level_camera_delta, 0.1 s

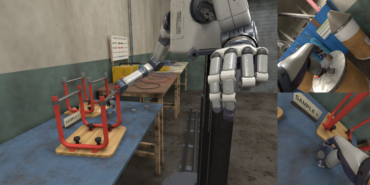R -237 441 1188, 0 100 0, -94 0 34, 46, tips 15 16 125, 24 77 126, 6 77 125, -10 40 66, -22 39 59. L 134 97 253, -19 82 -53, 51 55 66, 40, tips 15 -19 124, 23 -74 126, 6 -75 125, -10 -40 66, -21 -39 60. Base. Camera 1201, -1 25 97, 100 4 0

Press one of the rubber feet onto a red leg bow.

R500514500500500500501t500500500r500500500l500500499 L500500500500500500501t500500500i500500500m500500500r500500500l500500500 B500500500
